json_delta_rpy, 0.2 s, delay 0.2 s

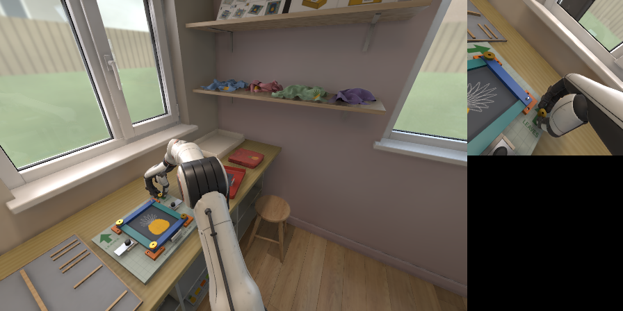R 775 -109 839, 0 0 -100, 84 54 0, 19, tips 21 46 176, 34 86 178, 9 87 177, -14 57 93, -30 56 84. Base. Camera 9 94 1452, 64 -59 -49, -68 -73 0

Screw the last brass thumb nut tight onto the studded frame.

{"arm": {"position": {"x": -0.3, "y": 0.1, "z": 14.8}, "rotation": {"roll": 0.0, "pitch": 0.0, "yaw": 5.8}, "grip": 0.01, "thumb": {"thumb_x": 0.2, "thumb_y": -1.0, "thumb_z": -0.2}, "ring": {"ring_x": 0.1, "ring_y": -0.2, "ring_z": -2.9}, "little": {"little_x": 0.6, "little_y": 1.1, "little_z": -3.4}}}
